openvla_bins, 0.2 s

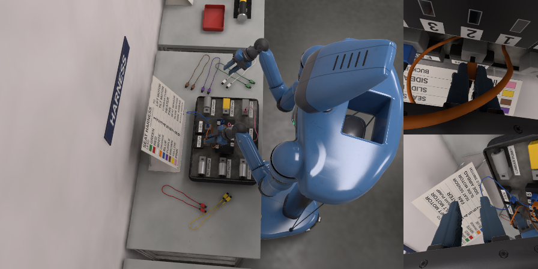R 139 -340 1931, -69 41 60, 71 55 43, 28. L 37 27 2000, -68 22 70, -10 92 -39, 13. Base. Camera 1986, -4 -40 -91

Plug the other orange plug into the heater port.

128 128 128 128 128 128 77 128 129 132 128 128 128 0 128 128 128
